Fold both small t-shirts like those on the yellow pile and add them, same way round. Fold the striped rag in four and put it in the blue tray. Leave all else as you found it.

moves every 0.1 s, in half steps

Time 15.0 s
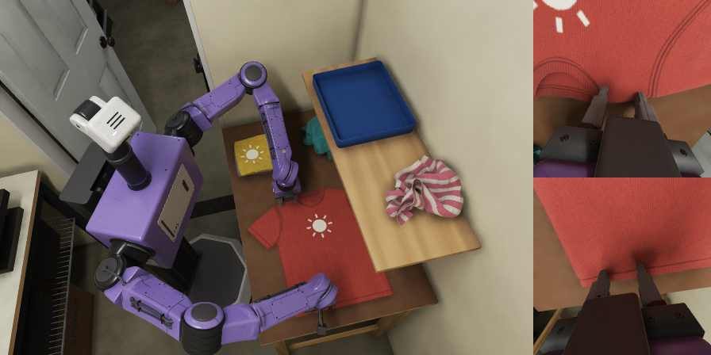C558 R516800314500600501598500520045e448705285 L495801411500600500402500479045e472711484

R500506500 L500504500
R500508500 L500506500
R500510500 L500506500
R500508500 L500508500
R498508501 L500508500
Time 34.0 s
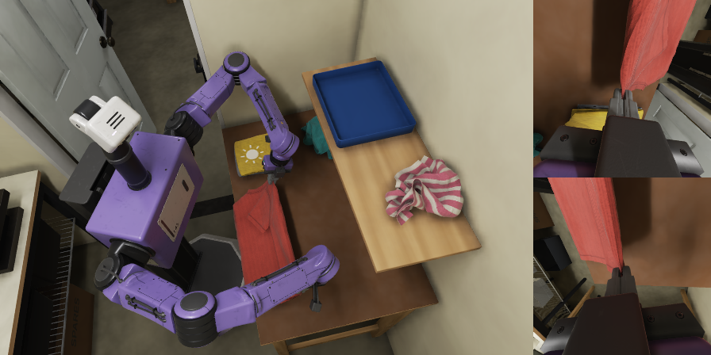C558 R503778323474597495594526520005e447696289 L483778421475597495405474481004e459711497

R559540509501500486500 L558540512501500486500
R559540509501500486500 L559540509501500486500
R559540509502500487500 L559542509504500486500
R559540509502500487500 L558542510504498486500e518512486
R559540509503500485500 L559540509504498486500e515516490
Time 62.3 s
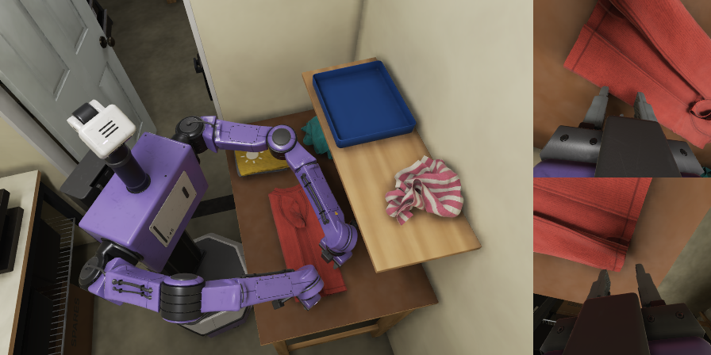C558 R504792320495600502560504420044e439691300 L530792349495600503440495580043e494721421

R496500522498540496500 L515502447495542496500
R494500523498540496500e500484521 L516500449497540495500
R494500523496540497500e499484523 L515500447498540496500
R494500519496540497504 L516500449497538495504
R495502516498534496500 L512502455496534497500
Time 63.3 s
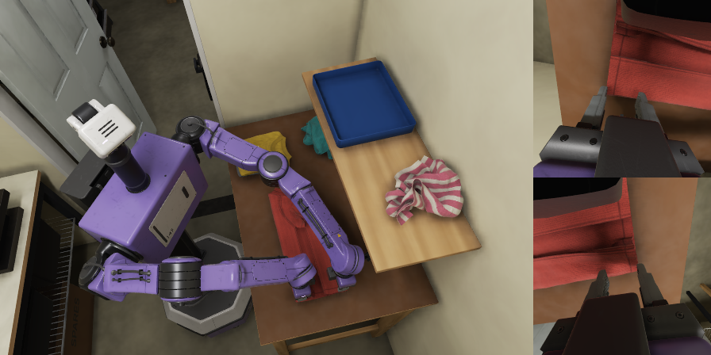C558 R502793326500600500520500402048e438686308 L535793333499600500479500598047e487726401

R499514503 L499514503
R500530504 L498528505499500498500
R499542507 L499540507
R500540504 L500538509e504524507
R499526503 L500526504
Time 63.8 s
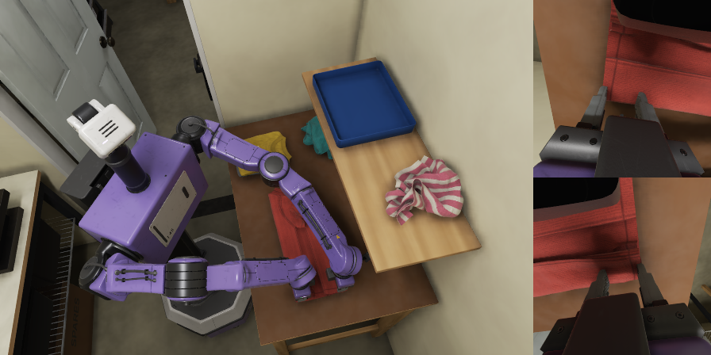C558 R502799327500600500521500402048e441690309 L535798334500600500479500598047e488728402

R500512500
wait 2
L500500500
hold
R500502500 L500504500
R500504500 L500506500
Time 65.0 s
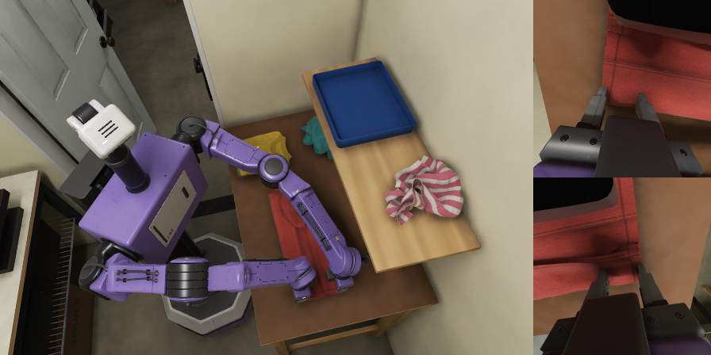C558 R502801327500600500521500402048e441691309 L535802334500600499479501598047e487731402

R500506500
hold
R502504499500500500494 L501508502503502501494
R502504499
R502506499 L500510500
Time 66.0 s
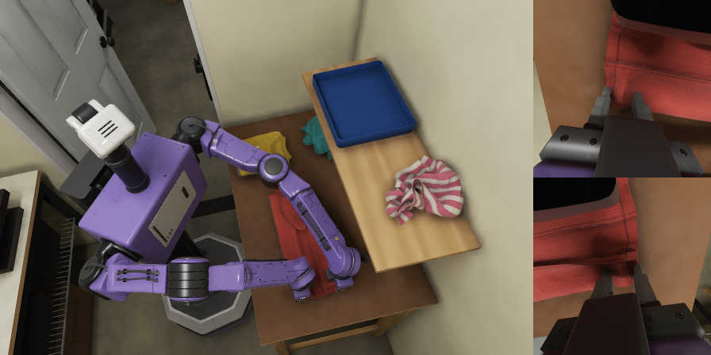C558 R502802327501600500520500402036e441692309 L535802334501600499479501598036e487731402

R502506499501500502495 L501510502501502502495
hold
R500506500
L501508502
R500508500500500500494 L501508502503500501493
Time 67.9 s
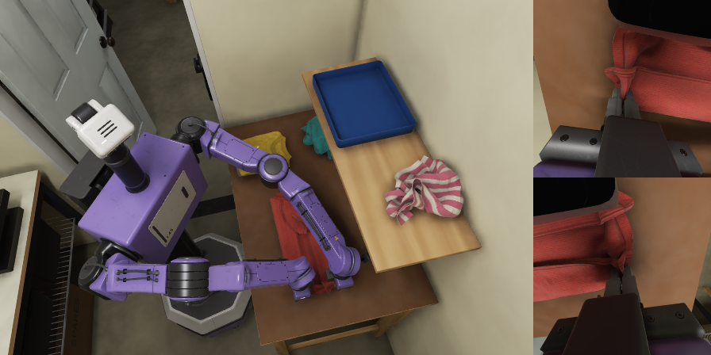C558 R502802327500600500521500402007e442692309 L535802334501600499479501598007e487731402

R500506500
hold
R500508500
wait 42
Re501508486
Re501518463
Re498530442
Re496540434
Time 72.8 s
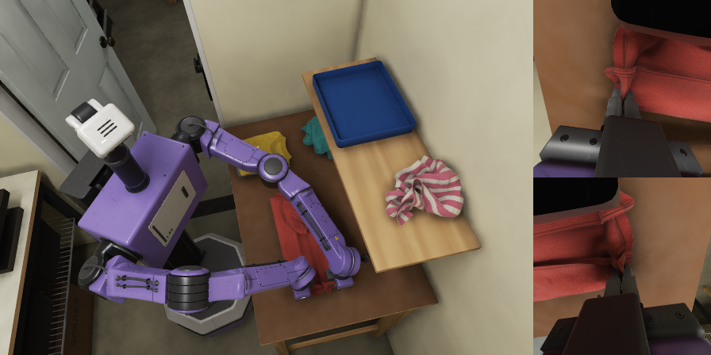C558 R502802327500600500521500402007e441694304 L535802334501600499479501598007e487730402

Re494546433
Re494556433
R500506500e492558438
R500496500502500499500e492538455 L500502504502502499500
R499486503501500497500e489506474 L499490507504502498500
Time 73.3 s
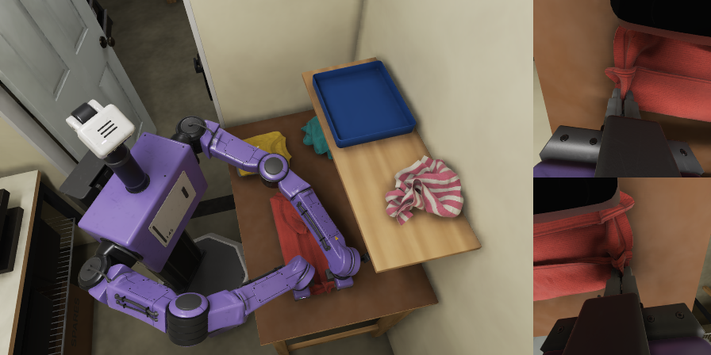C558 R502802327500600500521500402007e440704290 L535802334501600499479501598007e487730402

R499466507502500495500e488480486 L498472510504500495500
R498450513502500492500e485466490 L498452513503500494500
R497440515502500490500e481458490 L498440517502500490500
R494440519502500490500e480458492 L494438519502500490500
R495444525502500490500 L494444526503500489500
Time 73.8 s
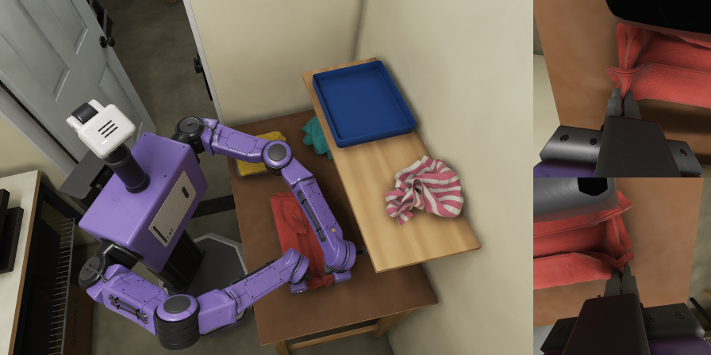C558 R501790331507600502521500402007e436697288 L534791338508600502480500598007e491724409

R494450535503500489500 L493450533504500491500
R492454540503500489500 L492454540504500491500
R490454544502500490500 L491456543502500490500
R489460547497498490500 L490460546499500489500
R489468551495498491500 L491466550495500491500
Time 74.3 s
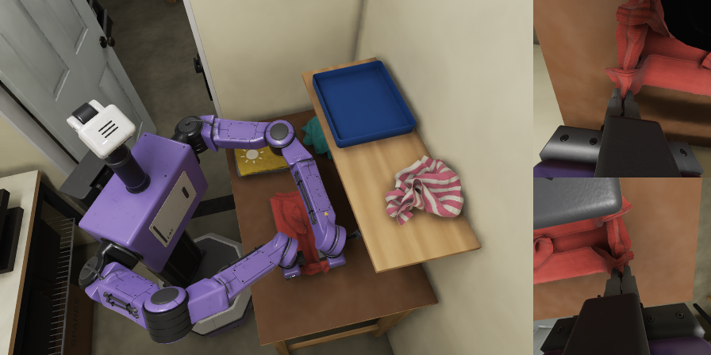C558 R499780340515599502521499402007e433689290 L532781347516599502480501598007e494714422

R488474554493500490500e502472538 L491472555494500492500e507484580
R488476554491500491500 L489474556492500493500
R488476554489500492500 L488476554490500494500
R488478554490500494500 L486478555490500494500
R487482557491500496500 L487484557491500496500
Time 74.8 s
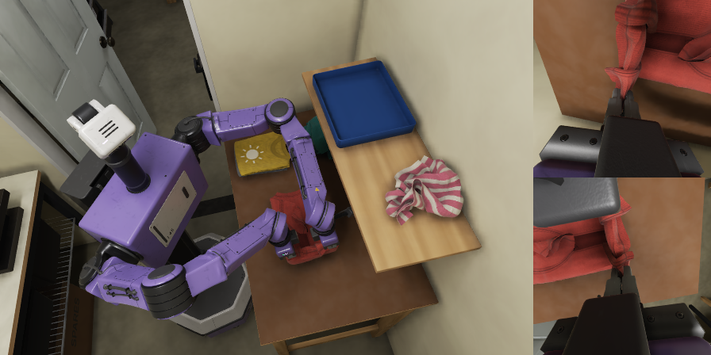C558 R497775352521598495521490403007e434682300 L530775359522598495480509598007e495711440

R486486559491500496500 L487488557491500496500
R488490558490500498500 L488490558490500498500
R488492558490500498500e507494555 L488490558490500498500
R490492549492500498500 L491492550493500499500
R491494539495498498500 L492494536495500498500e485510549
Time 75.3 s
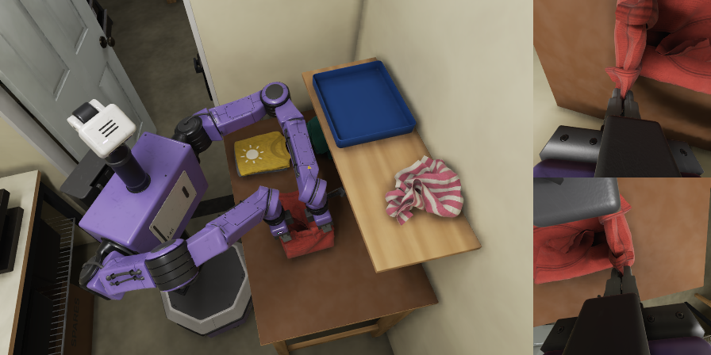C558 R494773365523596488520483404007e435679313 L527773372524596488480517597007e491710457

R495496521 L495496521
L498498508498500501500
R498500501500500500500 L500500500
hold
hold
hold
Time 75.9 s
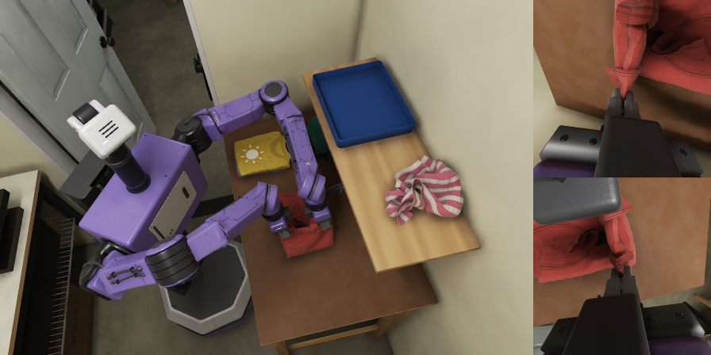C558 R494772366523596487521482404007e435679316 L527773374523596487480518596007e490712461

hold
R501500497 B500500501
R501500497500502500500 L500500496 B500500503
R500500496 B500500505
R498500496 L499498494500502500500 B500500507
R498500492 L500498491 B500500509
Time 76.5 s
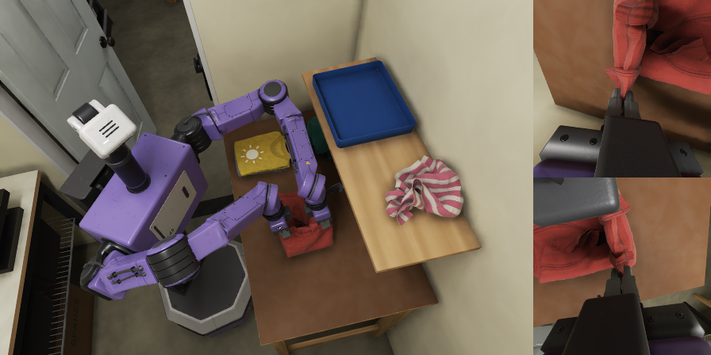C558 R494772367523596487521482404007e435679316 L527773375523596487479518596007e489711461

R497498490500502500500 L500498487 B500500511
R497498486500504500500 L500500482500504500500 B500500512
R498500483500506500500 L498500479 B500500514
R499500480 L498500474499506498500 B500500515
R497500477500506500500 L497500470499506498500 B500500517
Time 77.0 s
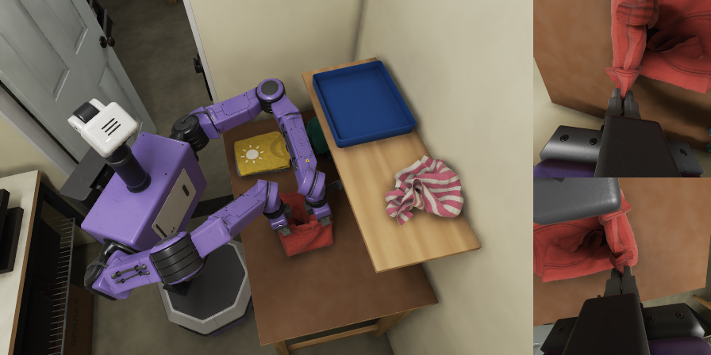C558 R494772369524596488523482404007e438678317 L527772377524596488478517596007e487711463

R495500473499506498500 L498500467500506500500 B500500518
R494500472499508498500 L496500463500508500500 B500500520
R495500469498508501500 L497500461500508500500 B500500521
R496498468498508501500 L497500456497508499500e512504467 B500500522
R495500464500510500500 L497500452498508501500e512506464 B500500522
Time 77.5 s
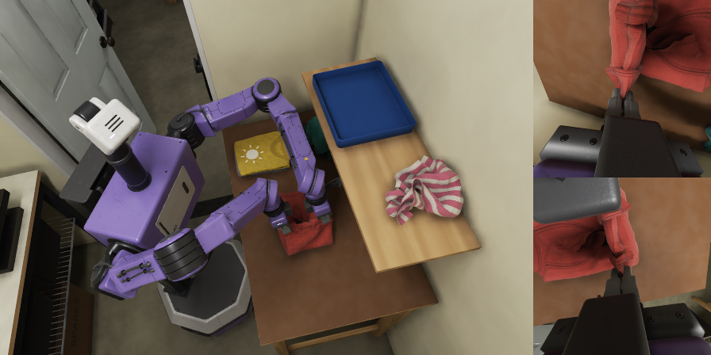C558 R494772370524596488524482405007e441676318 L527773379524596488477518596007e484711463

R494500463500510500500 L496500450500510500500e513506461 B500500523
R493500461500510500500e494492472 L495500448500510500500e512504459 B500500524
R494500458498510501500 L497498447499510498500e512502459 B500500525
R494500458500510500500 L497500447499510498500e512506459 B500500525
R494500458500512500500 L496500446500512500500 B500500526
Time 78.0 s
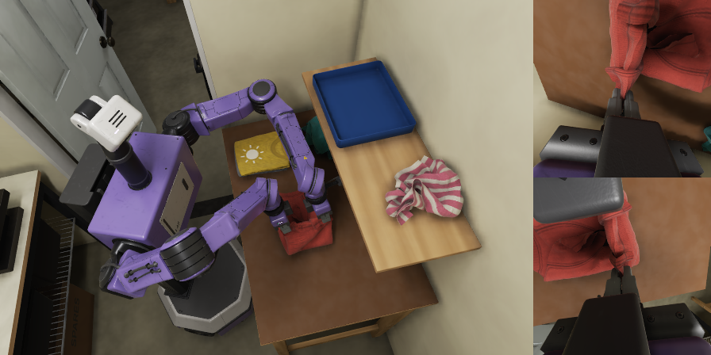C558 R494772371524596488525482405007e445674317 L527773379524596488476518595007e480712463

R495498457500512500500 L495500444500512500500 B500500526
R494500455498512501500 L497498443498512501500 B500500526
R493500454500512500500 L496498441497512499500 B500500526
R492500455500512500500 L498498440499512498500 B500500526
R493500454500512500500 L496500441499512498500e511508453 B500500525
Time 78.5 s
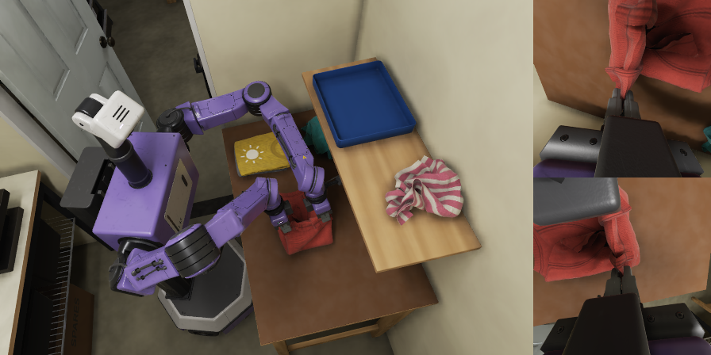C558 R495772371524596488525482405007e448671318 L527773380524596488476518595007e476712461

R492500455500512500500 L496500441500512500500 B500500525
R493500454500512500500e490494469 L496500441500510500500 B500500524
R493498456500510500500 L497500443500510500500 B500500524
R494500455498510501500 L497500443499510498500 B500500523
R494500458498510501500 L496500446497512499500 B500500522
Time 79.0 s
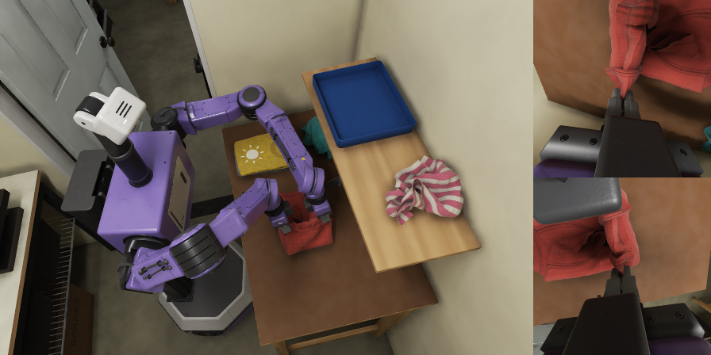C558 R494772371524596488525482405007e451669317 L527773379524596489476517596007e472713458

R494500460500512500500 L497500447497512499500 B500500520
R494500463500512500500 L496498450500510500500e508510455 B500500519
R494500463500510500500 L497498452500510500500 B500500518
R495500464498508501500 L496500454500508500500 B500500517
R494500467500508500500e492496477 L498500458500508500500 B500500515
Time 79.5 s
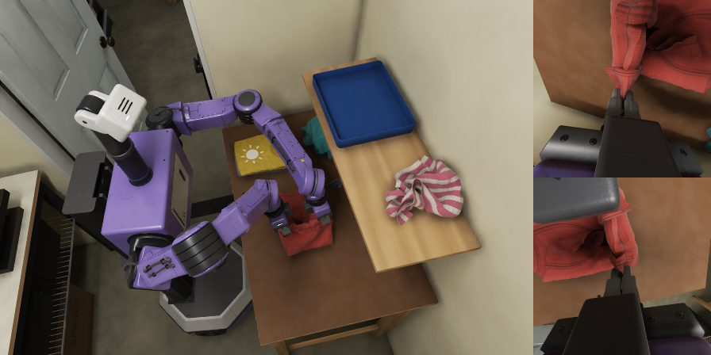C558 R494772369524596488523482404007e453667317 L527772378524596488478518596007e468714455

R496498471500508500500 L497500461500508500500 B500500514
R495498473500508500500 L496500463499508498500 B500500512
R498500474 L496500468499506498500 B500500510
R495500478500506500500 L498500471499506498500 B500500508
R497500481 L498498474 B500500507
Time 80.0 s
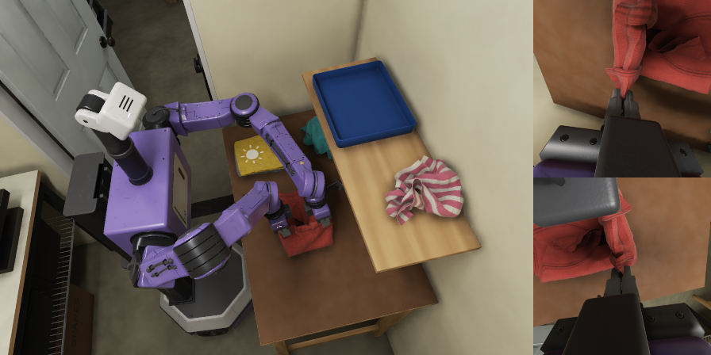C558 R494772368524596487522482404007e454666316 L527773376524596488479518596007e466715452

R498500483500506500500 L499500478500504500500 B500500505
R497500486 L500498482 B500500503
R497500490 L500500487500504500500
R498500492500502500500 L499500489
R499500494 L498500492
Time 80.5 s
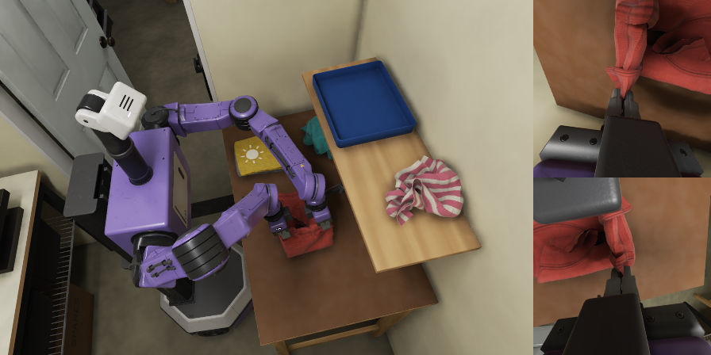C558 R494772366523596487521482404007e454665315 L527773373524596487481518597007e466715449

L499500494
hold
hold
hold
Re503504494
Re521524471
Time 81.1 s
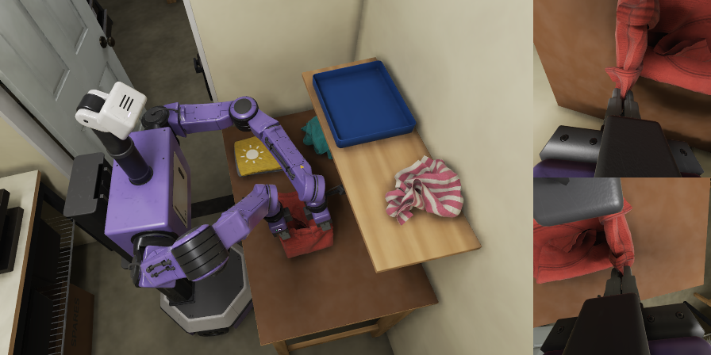C558 R494772365523596487520482404007e453665315 L527773372524596487481518597007e466715448

Re537548446
R500500500e546566433
Re544576434
Re540580440
Re537584442
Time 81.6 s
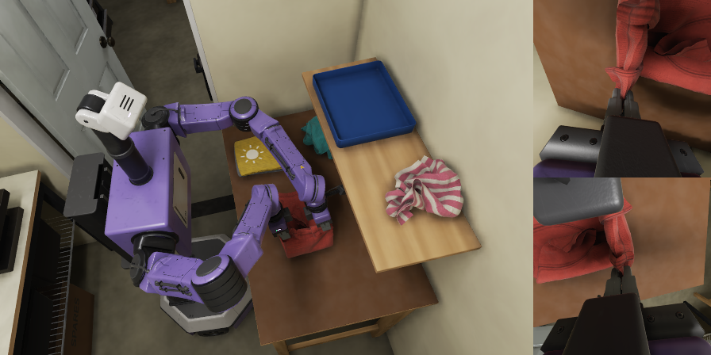C558 R494772365523596487520482404007e462679301 L527773372524596487481518597007e466715448

Re533586451
Re529588457
Re525588466
Re522588473
Re516580480
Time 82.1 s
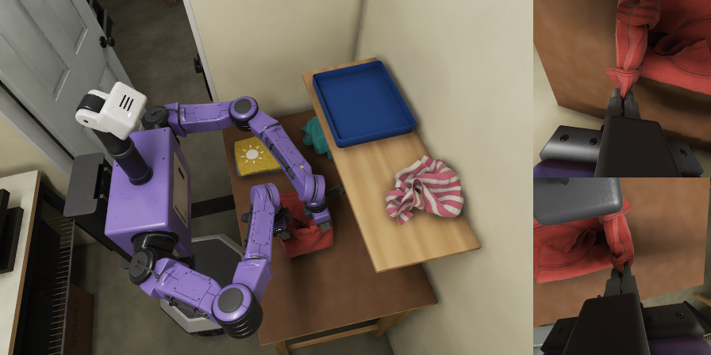C558 R494772365523596487520482404007e469698292 L527773372524596487481518597007e466715448

R498500510497500499500 L496500509497500499500
R497500520 L494500519
R494500535494500497500 L492498536493500499500
R489500547492500498500 L490498549490500498500
R487502552489500497500 L488500554490500498500
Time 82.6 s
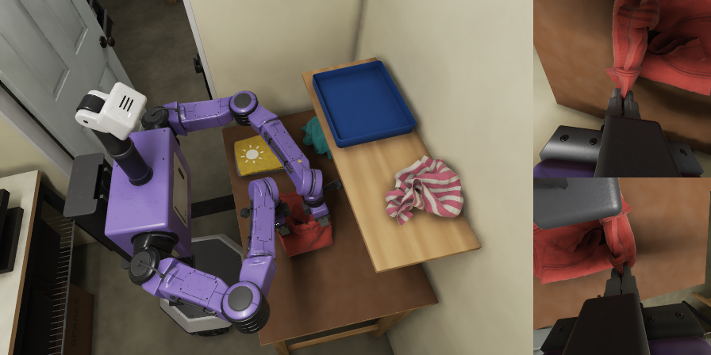C558 R493772370524596484520479404007e472702298 L526772377524596484481521596007e465714456

R488502554490500498500e522486575 L488500554490500498500
R489502551490500498500e518490572 L489502551490500498500e487510568
R489504551492500498500e515494571 L488504550490500498500e484516568
R489510551492500498500e512494573 L488510550490500498500
R489514551490500498500e510498574 L489514551490500498500
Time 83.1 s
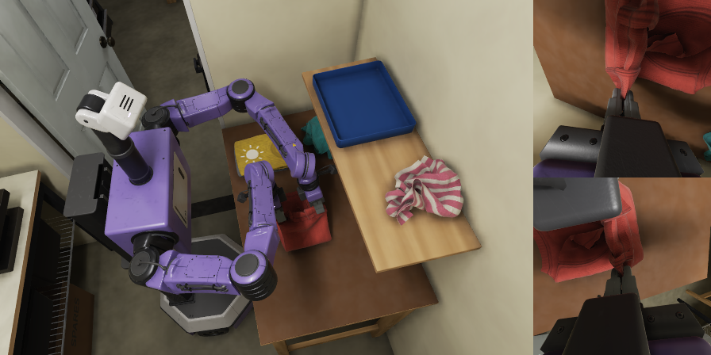C558 R490773382526594477519471406007e476699314 L523773389526594476481529594007e462716472

R490518549488500499500 L489518551489500501500
R490518549488500499500 L490518549489500501500
R491520548490502498500 L491520548489500501500
R490522546491502500500 L490524546489502501500
R491528543489502501500e499520566 L491528543489502501500
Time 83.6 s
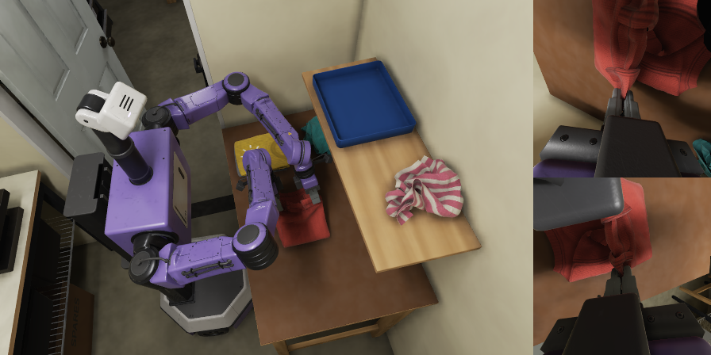C558 R488778393526591468518463409007e477699332 L521778400526591469482536591007e456720484

R489532540488500502500 L492532540488502502500
R491536539488500502500 L491536539488502502500
R492536536489502501500 L493536538486502503500e469534539
R494542531489502501500 L494540531487502500500e473538530
R495546521488502502500e494544548 L496546522487502500500
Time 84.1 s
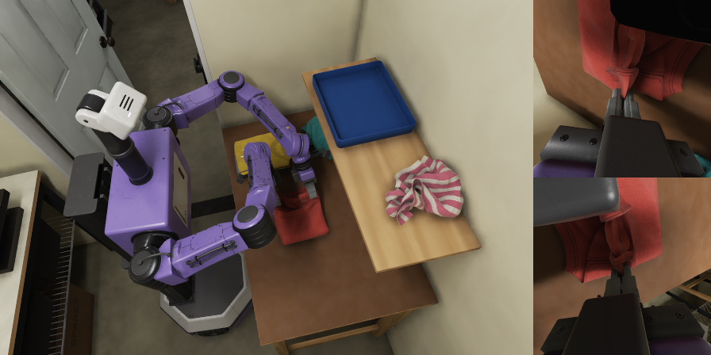C558 R486786402524588459517455412007e476705346 L519785409524588459482545587007e450727493

R497550515488502502500e495550541 L497552515488502502500
R497550511489502501500e493546538 L498552513488502502500
R498544510491502500500e491536534 L498544510489502501500
R498532508493500499500 L497532506491500500500
R498518505496500500500 L497516504496500500500
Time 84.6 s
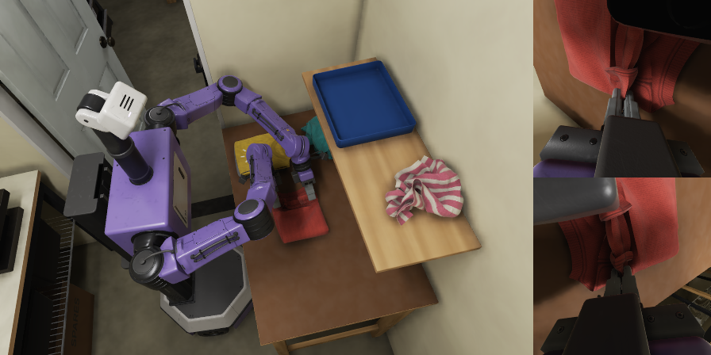C558 R486795404522585452517448416007e474714355 L518795411522585452483552584007e446734495

L499508503
L500502500
hold
hold
hold
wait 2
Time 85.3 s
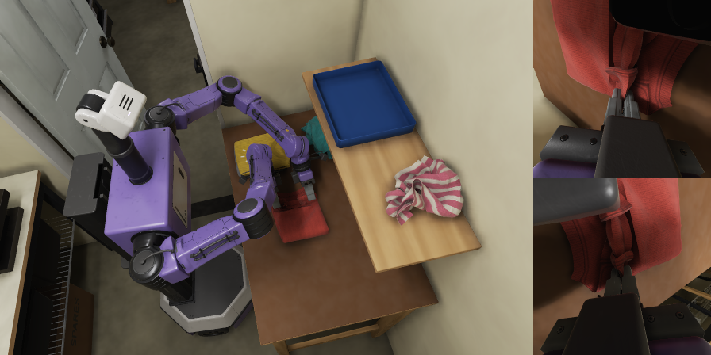C558 R485797405522584451517447417007e474715356 L518797412522584451483553583007e446735495

R500494500509502504518 L499494498511500503518
R499488498520502508529 L499488498520502508528
R500488496528502510500 L500488496528502510500
R502494492532502510508e526508425 L501492493531502511508
R502498492532502510500 L501498493532502510500
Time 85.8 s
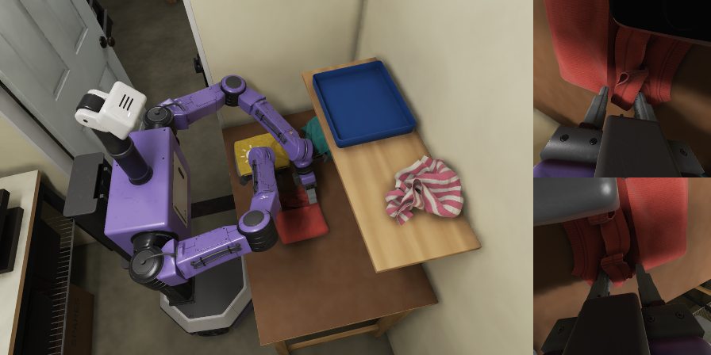C558 R486795404517593466518463409044e477714346 L518795411517592466481537591043e451730491

R502500495533502512508 L502498495534502509508
R502498495532502510500 L502498495534502509500
R502498495532500510500 L502498495532502510500e533478444
R500500496522500507500 L500498496522500507500
L499500498511500503500
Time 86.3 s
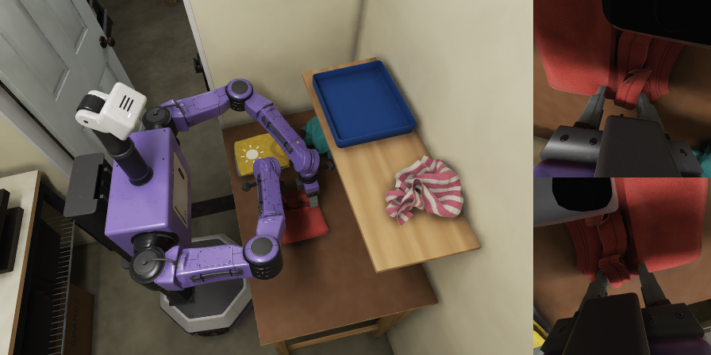C558 R486795403510599488520486403052e480718330 L518795410510599487481515597051e458725479

hold
L499500503
hold
hold
hold
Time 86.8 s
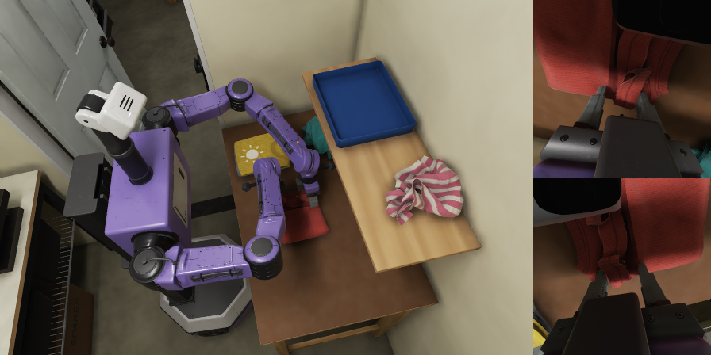C558 R486795403510599487520486403052e480718329 L518795410510599488481514597051e459724479

hold
hold
hold
hold
hold
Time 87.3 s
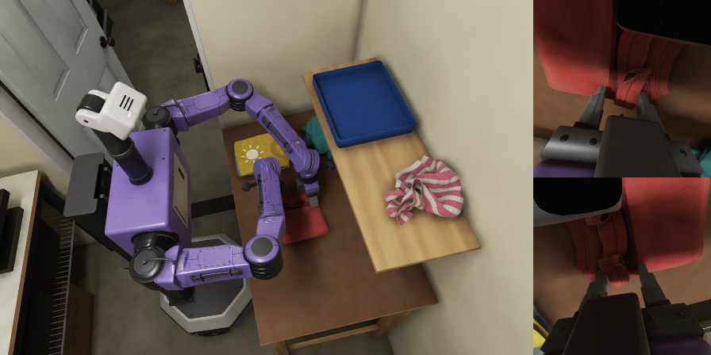C558 R486795403510599487520486403052e480718329 L518795410510599488481514597051e459724479

hold
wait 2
R500508500514500504500 L498510501512500505500
R499516503524500507500e500536450 L499518503524500510500
R499518512524500507500e500542457 L498518510525500509500
R497512520516500505500e500526487 L498510517517500507500
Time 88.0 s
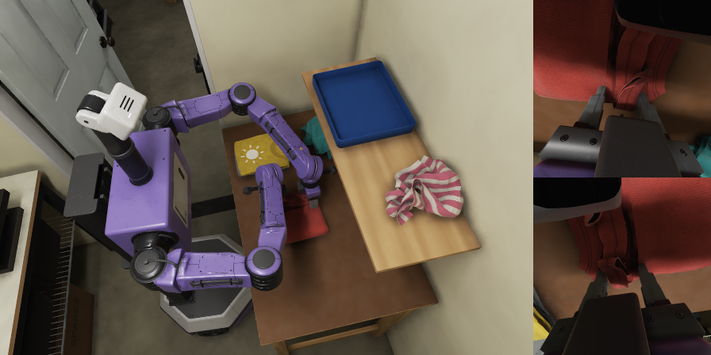C558 R486797404506600499520498402052e480723324 L518798411505600499480502598051e461724473

R495504532e500510516 L494504531
R491504539e500504530 L489504540
R492500540e499504532 L492498540
R492502536 L492500536
R493500533 L493500533
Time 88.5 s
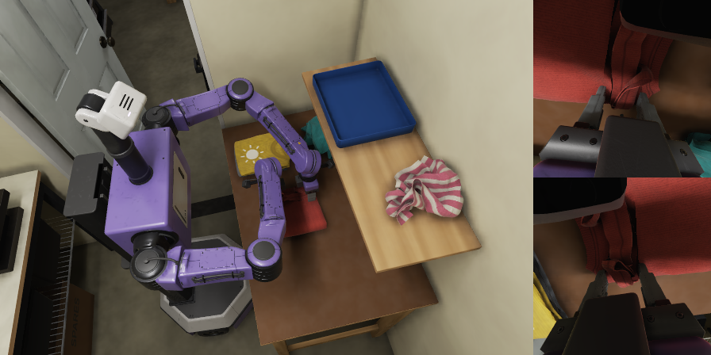C558 R484798412505600500520499402052e480724329 L517798419505600501480500598051e459723478

R493500533 L493502533
R492500536 L493502538
R490500537 L493500538e484504529
R492500536 L493500538
R492500536e494510531 L492500536
